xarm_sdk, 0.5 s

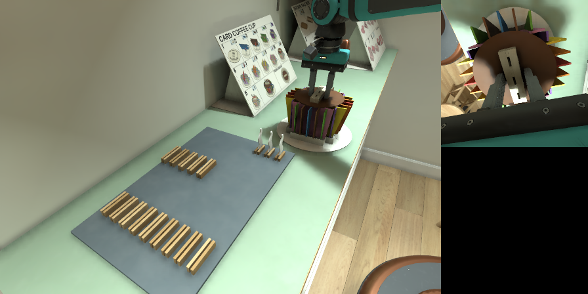R 493 -350 137, -1 0 -100, 98 -22 -1, 34. Camera 502 420 462, 31 -76 -57, -94 -34 -5
arm.set_servo_cartesian([492.5, -350.0, 136.6, -179.7, 0.0, 77.3])
arm.set_gripper_position(262)

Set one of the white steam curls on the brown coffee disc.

arm.set_servo_cartesian([514.4, -300.1, 178.9, -179.7, -0.1, 76.8])
